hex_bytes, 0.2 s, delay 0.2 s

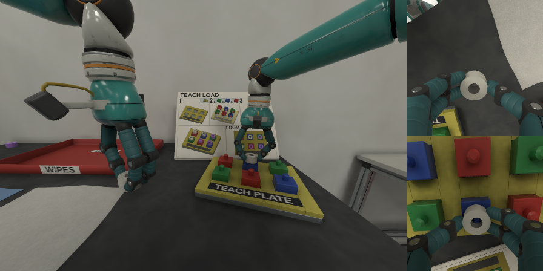R 149 168 389, -3 100 1, -95 -3 30, 27, tips 0 -22 145, 12 22 146, -12 21 146. L -126 123 203, 0 100 -1, -87 1 50, 27, tips 0 23 145, 12 -21 147, -12 -22 147. Base. Head 5 15. Camera 234, 0 26 97, 100 0 0

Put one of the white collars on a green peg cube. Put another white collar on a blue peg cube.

7FE7FF81D800800800E74800800800800800800800800800800800800800800800E75800800800800800800800800800800800800800800
